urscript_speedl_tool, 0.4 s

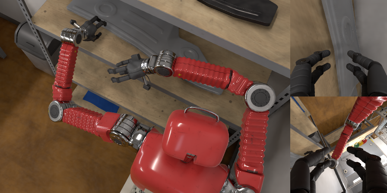R -66 1039 556, -76 62 18, -54 -46 -71, 40, tips 18 -29 147, 18 27 147, -18 27 147, -18 -27 147. L -174 1225 905, 40 61 69, 47 -78 41, 40, tips 18 28 147, 18 -28 147, -18 -28 147, -18 28 147. Camera 2461, 4 92 40, 100 -5 0

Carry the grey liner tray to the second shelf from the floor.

speedl(in_tool([0.022, -0.040, 0.068, -0.42, -0.03, -0.12]), a=5) # right
rq_move(173) # right
set_thumb([0.000, 0.000, 0.000]) # right
set_index([0.000, 0.000, 0.000]) # right
set_middle([0.000, 0.000, 0.000]) # right
set_ring([0.000, 0.000, 0.000]) # right
speedl(in_tool([0.017, -0.024, 0.008, -0.02, 0.46, -0.52]), a=5) # left
rq_move(175) # left
set_thumb([0.000, 0.000, 0.000]) # left
set_index([0.000, 0.000, 0.000]) # left
set_middle([0.000, 0.000, 0.000]) # left
set_ring([0.000, 0.000, 0.000]) # left
